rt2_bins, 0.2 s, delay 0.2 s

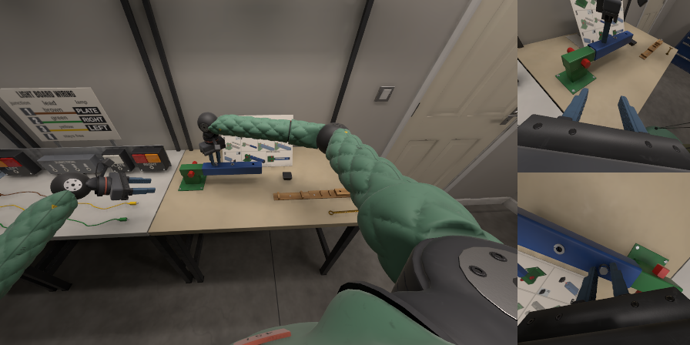R 854 -98 142, 1 1 -100, -33 95 0, 23. L 751 183 181, 23 -82 -52, -96 -26 0, 55. Camera 142 -30 677, 69 -29 -66, -39 -92 1

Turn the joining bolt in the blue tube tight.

0 128 128 128 128 128 130 255 128 128 128 128 128 128 128
